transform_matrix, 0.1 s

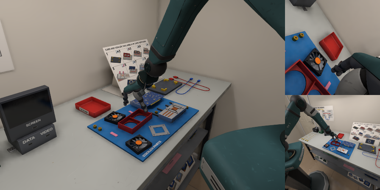R 575 257 90, 15 -16 -98, 74 68 0, 93, tips 15 -8 124, 21 99 126, 4 102 126. Base. Camera -124 368 478, 88 -18 -43, -19 -98 2
matrix: -0.659 0.738 0.148 0.575 0.720 0.675 -0.162 0.257 -0.219 0.000 -0.976 0.090; gripper: 0.093; thumb: 0.015 -0.008 0.124; index: 0.021 0.099 0.126; middle: 0.004 0.102 0.126
base: 0.000 0.000 0.000

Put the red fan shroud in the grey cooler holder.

matrix: -0.658 0.738 0.148 0.575 0.720 0.675 -0.162 0.257 -0.220 0.000 -0.975 0.083; index: 0.021 0.102 0.125
